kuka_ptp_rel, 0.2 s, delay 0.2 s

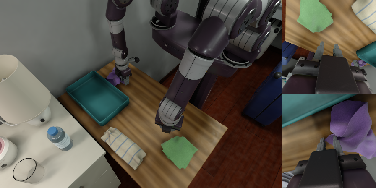R joints 19 21 81 78 -33 0 24, 284 -268 18, -1 0 -100, -17 -99 0, 28. L joints -5 36 30 91 11 35 20, 408 133 142, -20 -9 -98, 42 -91 0, 34. Torso joints 810. Base. Camera 706 275 790, -43 -42 -80, -68 73 -2

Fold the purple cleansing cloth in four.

R: PTP_REL {A1 -0.03, A2 -4.05, A3 5.29, A4 -3.05, A5 -0.26, A6 1.38, A7 0.27}
L: PTP_REL {A1 0.00, A2 -0.06, A3 0.03, A4 0.06, A5 0.01, A6 -0.04, A7 -0.02}
